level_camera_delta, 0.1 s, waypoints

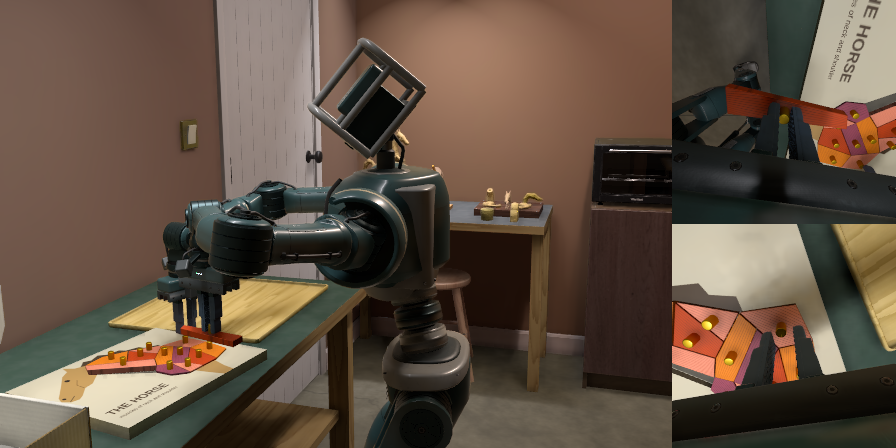R -349 552 1607, 0 100 0, 66 1 75, 22. L -244 459 1343, 0 100 1, -84 0 54, 12. Base. Camera 616, 0 20 98, 100 2 0

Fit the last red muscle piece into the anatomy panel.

R511483512501500500500 L478506511500492499488 B500500500
